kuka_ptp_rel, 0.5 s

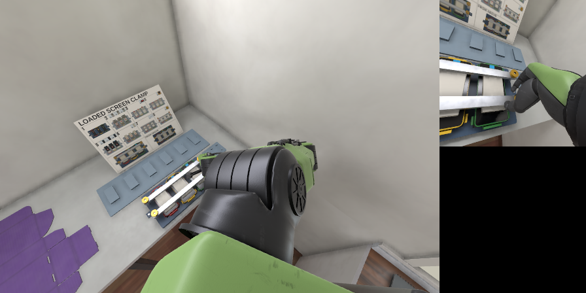R joints -35 46 119 -70 86, 290 -407 68, -1 2 -100, 58 -81 -2, 16, tips 17 26 124, 15 69 125, 6 44 74, -10 40 66. Torso joints 821. Base. Head -68 53. Camera 80 -70 769, 22 -56 -80, -93 -37 0

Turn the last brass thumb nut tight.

PTP_REL {A1 -9.48, A2 10.09, A3 -0.82, A4 5.91, A5 11.81}
GRIP(16.4)
SET_thumb({thumb_x -1.2, thumb_y -0.6, thumb_z -0.1})
SET_index({index_x 0.0, index_y -1.1, index_z -0.5})
SET_base({forward 0.0, left 0.0, turn_left -0.02})
